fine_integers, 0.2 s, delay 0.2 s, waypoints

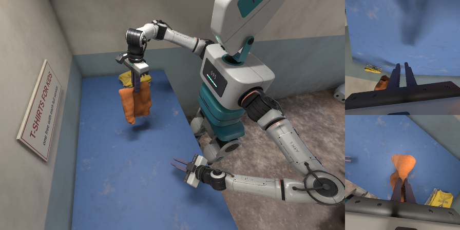R 507 -113 313, 9 0 -100, 43 -90 4, 8. L 391 226 91, 40 -69 -60, 68 66 -32, 16. Base. Camera 570 532 858, -26 -60 -76, -94 32 8
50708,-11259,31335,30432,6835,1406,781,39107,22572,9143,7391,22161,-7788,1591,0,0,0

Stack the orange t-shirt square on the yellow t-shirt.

51251,-13299,31534,30068,7873,1638,465,39162,22560,9102,7350,22197,-7695,1591,19,1,0
